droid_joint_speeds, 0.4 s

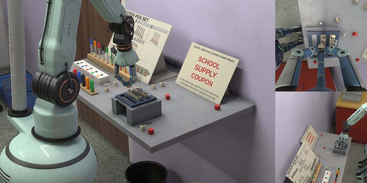R joints -18 3 131 -4 33 51, 338 113 147, 11 3 -99, 87 -49 8, 9, tips 0 -16 146, 13 9 146, -5 3 141. Torso joints 291. Base. Camera -531 -1244 868, 50 75 -43, 82 -57 -4

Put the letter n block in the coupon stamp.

[-0.14, 0.05, 0.17, -0.12, -0.21, 0.24, 1.00, 0.000, 0.000, 0.000, 0.003, -0.001, 0.000, -0.002, 0.002, 0.001, 0.000, 0.000, 0.000, 0.000]
